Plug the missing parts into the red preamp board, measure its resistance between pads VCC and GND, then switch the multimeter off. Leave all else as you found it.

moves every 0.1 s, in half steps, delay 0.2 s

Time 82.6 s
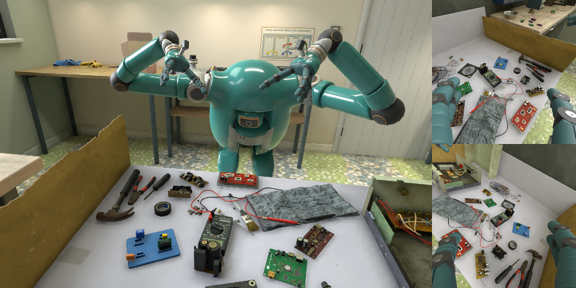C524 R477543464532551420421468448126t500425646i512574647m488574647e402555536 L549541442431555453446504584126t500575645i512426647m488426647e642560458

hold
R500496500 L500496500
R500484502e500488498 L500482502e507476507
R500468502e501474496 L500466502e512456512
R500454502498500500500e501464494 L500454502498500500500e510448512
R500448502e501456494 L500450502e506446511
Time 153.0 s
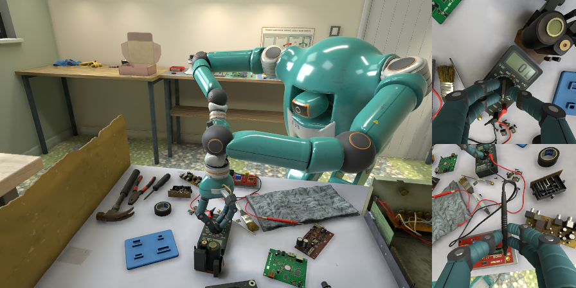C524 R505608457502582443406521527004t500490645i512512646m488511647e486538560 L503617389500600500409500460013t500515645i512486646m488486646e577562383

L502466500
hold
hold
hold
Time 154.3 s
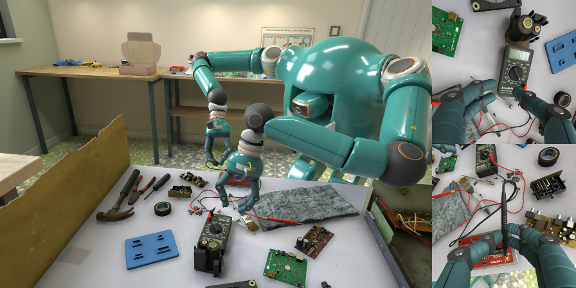C524 R505608457502582443406522527004t500490645i512512646m488511647e486538560 L516605392477597491404479516024t500521645i512480647m488480646e596561368

L559502514477564498500
L557504512481564493500
L557506512481564487500
L555510513485564482500
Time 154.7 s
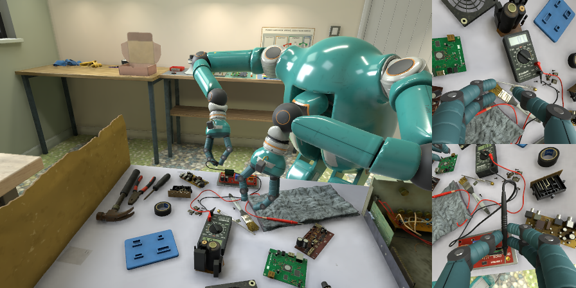C524 R505608457502582443406522527004t500490645i512512646m488511647e486538560 L528604395468594488423482561024t500521645i512480647m488480646e608559362

L553512513488562478500
L551516511491562473500
L548520510495562472500
L542528509499562472500
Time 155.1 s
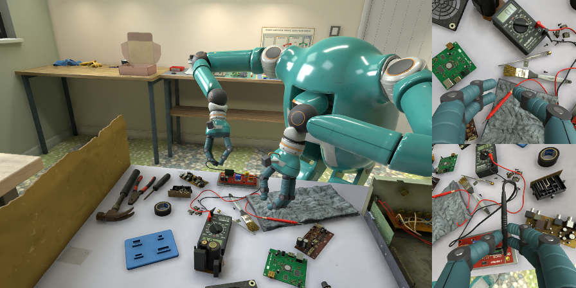C524 R505608457502582443406522527004t500490645i512512646m488511647e486538560 L540606398474596490459498591024t500521645i512480647m488480646e614554359

L536532506501560471500
L521532504504550475500
L511530502505540481500
L504518501504522489500
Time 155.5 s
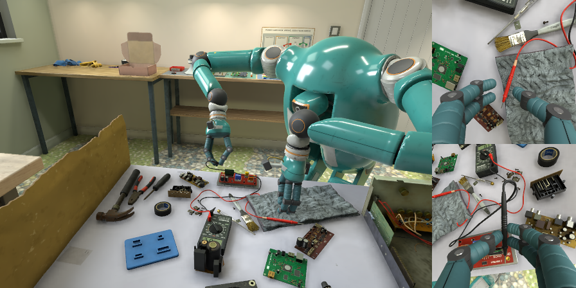C524 R505608457502582443406521527004t500490645i512512646m488511647e486538560 L550612400491600496504504600024t500521645i512480647m488480646e614551358

hold
L500500500
L500500500500500500500
Ri500487494m500487494 L500504500t500496500i500504500m500504500
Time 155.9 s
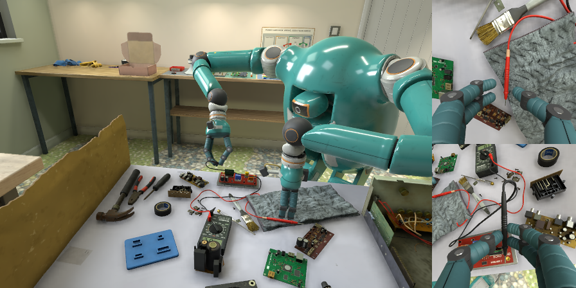C524 R505608457502582443406521527004t500490645i512512646m488511647e486538560 L552616401500600500523500597024t500521645i512480647m488480646e612552359

L503516504t500498500i500502500m500502500
L505530507500498500500t500493498i500506499m500506499
L505534505t500499500i500501500m500501500
L503532504t500493498i500505498m500505498
L500524502t500501501i500500501m500500501
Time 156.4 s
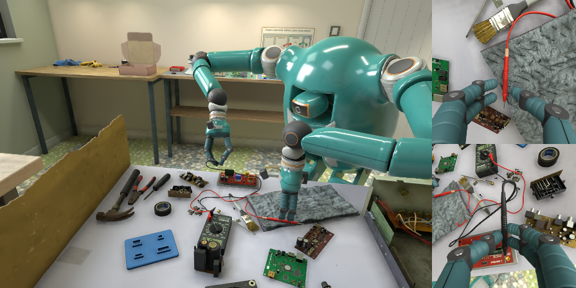C524 R505608457502582443406521527004t500490645i512511646m488511646e486538560 L552619402500600500523500597018t500518645i512483646m488483646e612554359

L498516500t500497499i500503499m500503499
L500512498t500503501i500498501m500498501
L500512500t500502501
Lm500498501
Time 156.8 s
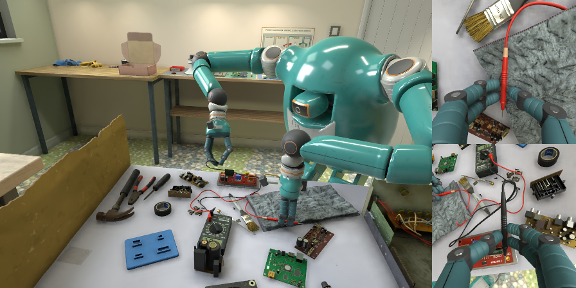C524 R505608457502582443406521527004t500490645i512511646m488511646e486538560 L552624402500600500522500598013t500515644i512485646m488485646e613557360

Li500497501
Lt500498501i500503501m500504500
Lm500505500
Lt500497501m500505500
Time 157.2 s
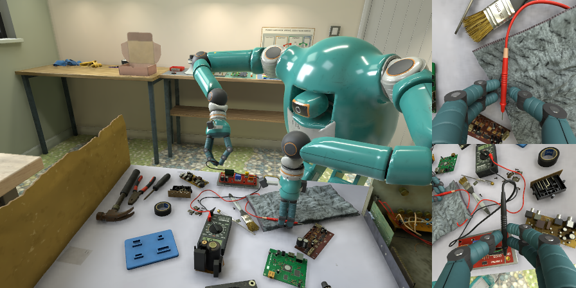C524 R505608457502582443406521527004t500490645i512511646m488511646e486538560 L552625402500600500522500598013t500515644i512486646m488484647e613557360

Lt500496501i500504501m500505500
Li500504500m500505500
Lt500499500i500500501m500501500
Lt500493497i500505498m500506498
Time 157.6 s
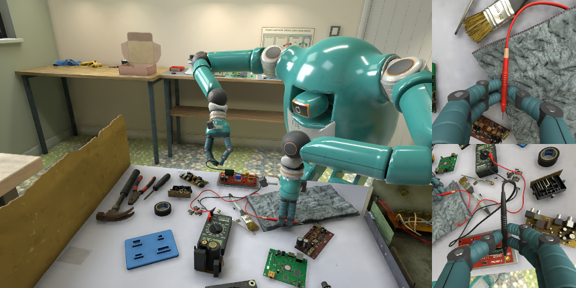C524 R505608457502582443406521527004t500490645i512511646m488511646e486538560 L552625402500600500522500598007t500513646i512489647m488489647e613557360

Lt500487494i500510496m500511495
Lt500482492i500514494m500514494
Li500513495
L502500500
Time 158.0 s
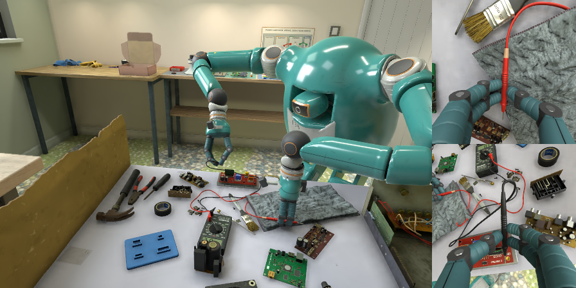C524 R505608457502582443406522527004t500490645i512511646m488511646e486538560 L552625402500600500522500598005t500512645i512490646m488490647e613557360

L502486498t500484493
L502462498
L500436500
L500440500
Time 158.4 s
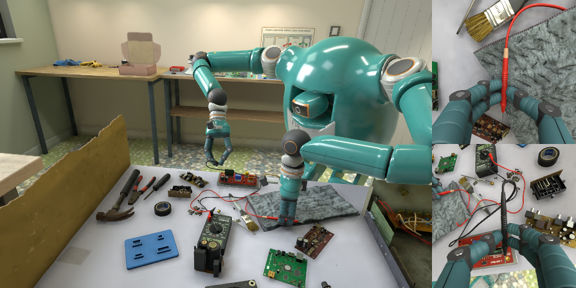C524 R505608457502582443406522527004t500490645i512511646m488511646e486538560 L552623402500600500522500598004t500511645i512490646m488490647e613557360

L500470500
hold
L500500500
hold
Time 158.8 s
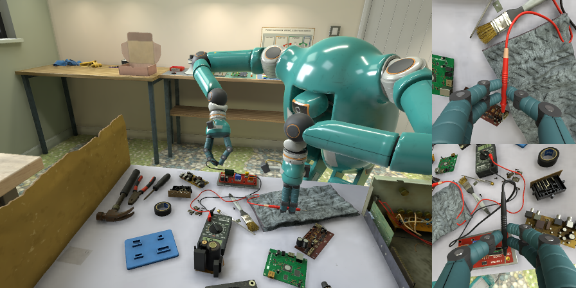C524 R505608457502582443406521527004t500490645i512511646m488511646e486538560 L552613402500600500522500598004t500511645i512490647m488490647e612552358

L501494504496490501500
L499482508492476503500
L499474518487460508500
L498472533484446511500
L496474545482438513500
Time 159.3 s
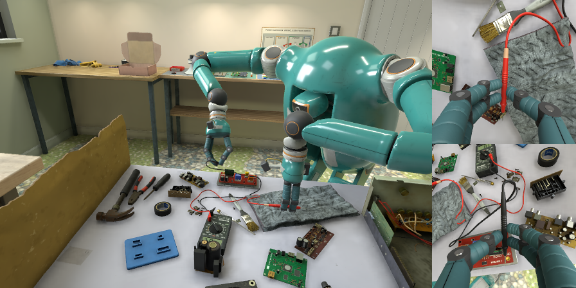C524 R505608457502582443406521527004t500490645i512511646m488511646e486538560 L552612403499600497514503599004t500511645i512490647m488490647e611551359

L496480549482436515500e431492524
L497486551483436517500e421468526
L497488551483436519500e414458533
L495492554485436521500e414458541
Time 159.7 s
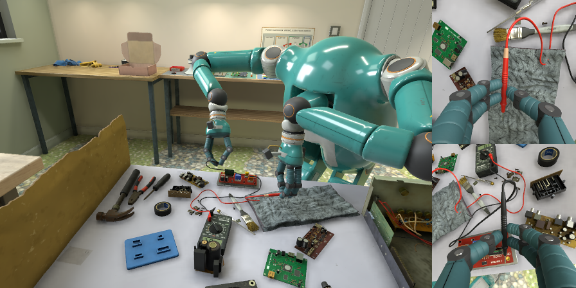C524 R505608457502582443406521527004t500490645i512511646m488511646e486538560 L552606411494598484471514595004t500511645i512490647m488490647e601552362

L495496554488434522500e413460550
L495496552490436524500e417458559
L495498552490436524500e418456567
L495498554488436524500e420454579
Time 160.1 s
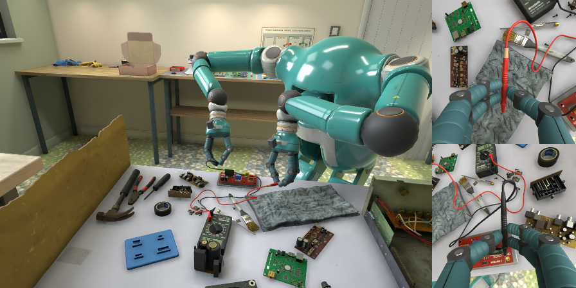C524 R505608457502582443406521527004t500490645i512511646m488511646e486538560 L550604422491595469429516569004t500511645i512490647m488490647e582543371

L495502556488436526500e424456588
L493502554489438528500e433452595
L495506554487438529500e441454602
R502502500 L493506554485438529500e449452613
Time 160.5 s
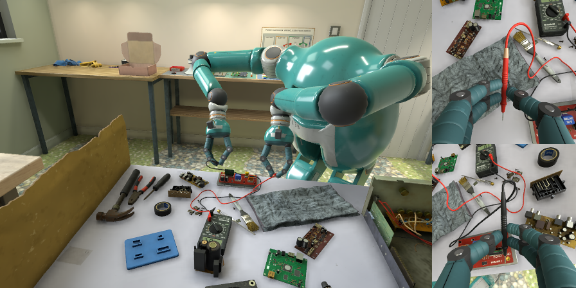C524 R505608457502582443406521527004t500490645i512511646m488511646e486538560 L549604434492590457404505528004t500511645i512490647m488490647e565533388

R504510499t500515493i500488495 L494510556485440531500e457456617
R504514497 L494514556483442531500e468466619
R502516500 L493520554482442534500e477496614
R500514500 L494524546483450531500e488510593
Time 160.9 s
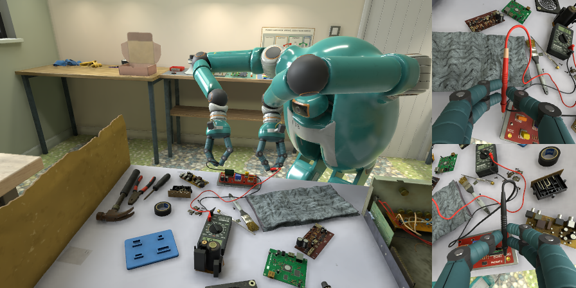C524 R505609457502582443406521527004t500490645i512511646m488511646e486539560 L548606446497583445403485483004t500511645i512490647m488490647e553524412

R500514500 L495526529484460527500e495508576
R500510498 L496520515489474520500e499506553
hold
L500502502500498502500
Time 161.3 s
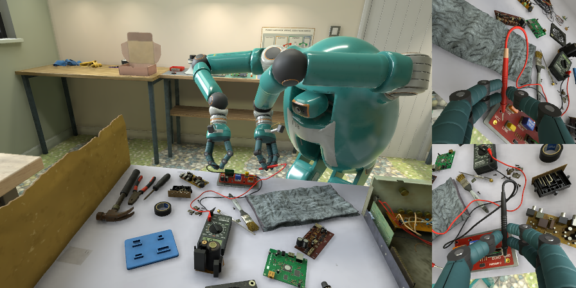C524 R505612457502582443406521527004t500490645i512511646m488511646e486541559 L547610455503575434421462453004t500511645i512490647m488490647e550524433

hold
hold
R498506502 L503508504
R498512502 L505516507
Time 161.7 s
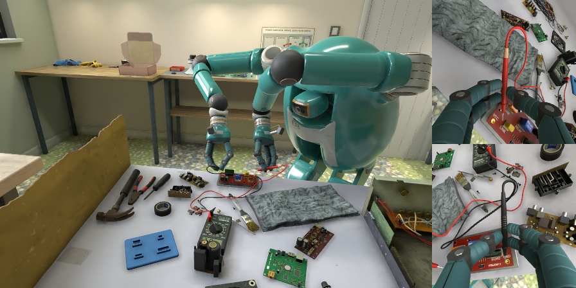C524 R505613457502582443406522527004t500490645i512511646m488511646e486541559 L547612456504573432425458450004t500511645i512490647m488490647e550524436

R498514500 L505518507
R500510500 L505516507
R500508500 L503512506
R500506500 L501510504
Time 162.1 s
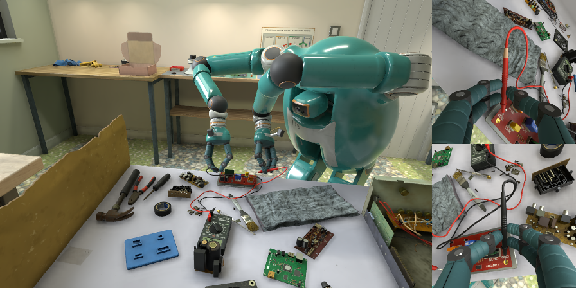C524 R505615457502582443406521527004t500490645i512511646m488511646e486542559 L548615457504573432424458450004t500511645i512490647m488490647e550527437

R500506500 L500508502
R500506500 L500506500
R500506500 L500506500
R500506500 L500506500
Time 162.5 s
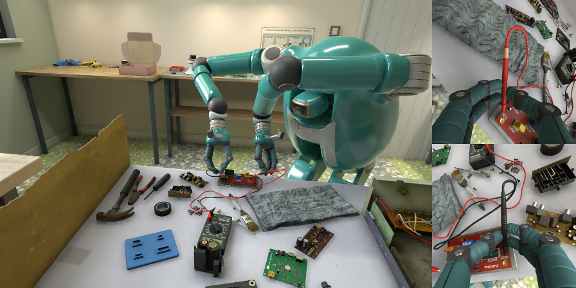C524 R505616457502582443406521527004t500490645i512511646m488511646e486543559 L549617458504574432425458450004t500511645i512490647m488490647e550528439

R500506500 L500506500
R500506502 L500506500
L500506500
L500506500
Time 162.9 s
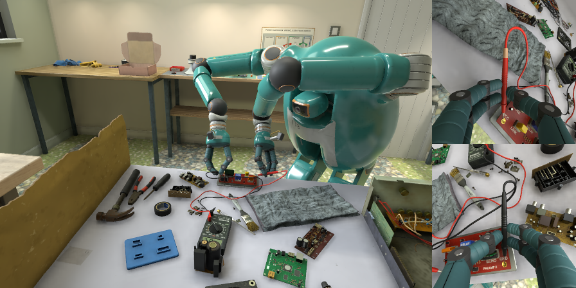C524 R505617457502582443406521527004t500490645i512511646m488510646e486544559 L549618458504574432425458450004t500511645i512490647m488490647e550529439

Rm500489496
hold
hold
hold
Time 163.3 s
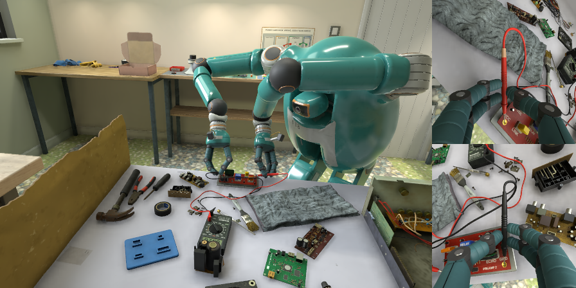C524 R505617457502582443406521527004t500490645i512512646m488510646e486544559 L549619458504574432425458450004t500511645i512489647m488491646e550530439

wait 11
R500492502 L500488500
R500478502 L500476500i500514493m500512495
R500458500 L500458500
R500448498 L502450498500502498500
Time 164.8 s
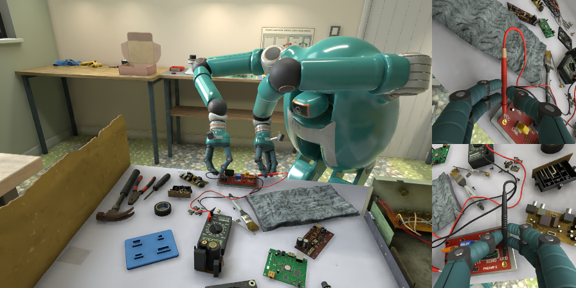C524 R505617457502582443406522527004t500490645i512512646m488511646e486544559 L549618458504574433425458450004t500511645i512490647m488490647e550529439

R500464498 L502456487505512491500
R500488500 L504472475511526480500
L503480459516540473500
L505482446518552466500
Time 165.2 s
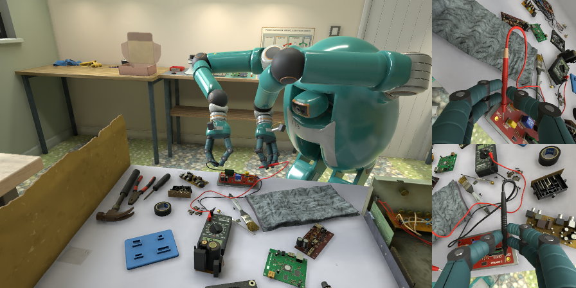C524 R505608457502582443406521527004t500490645i512511646m488511647e486539560 L549609457503575433422460452004t500511645i512490646m488490647e550522435

L506484440518558466500
L506488440517558467500
L506492440515560467500
L506496442515560469500
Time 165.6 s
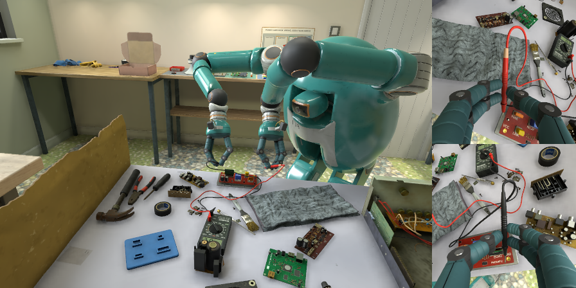C524 R505608457502582443406522527004t500490645i512511646m488511647e486539560 L549605447497583444403484481004t500511645i512490646m488490647e552515418

L506498442513562471500
L506500440511562472500
L504502442511564472500e552474426
L502504443512564474500
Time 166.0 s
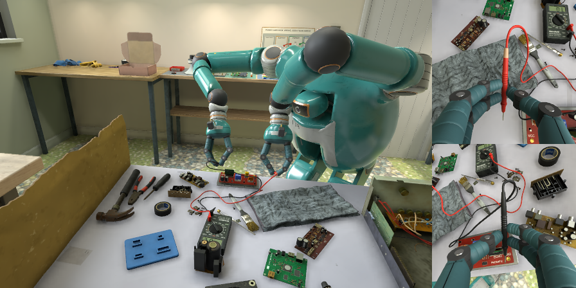C524 R505608457502582443406522527004t500490645i512511646m488511647e486539560 L550604434492590457404504526004t500511645i512490646m488490647e561509398

L503506445510564476500
L505508444510564476500
L505512444512566476500
L505514446514566477500e562488451
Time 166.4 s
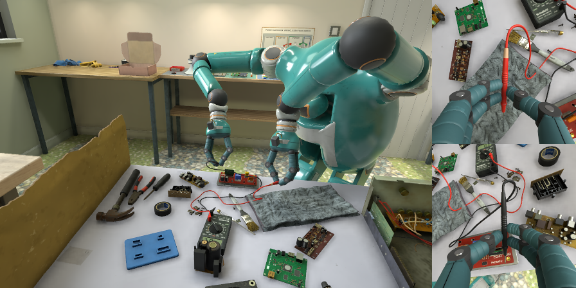C524 R505608457502582443406522527004t500490645i512511646m488511647e486539560 L551605422491594468428516568004t500511645i512490646m488490647e573505383

L503520449515566479500
L502524451515566481500
L503534457517566483500t500484492i500512495
L502538463520566484500
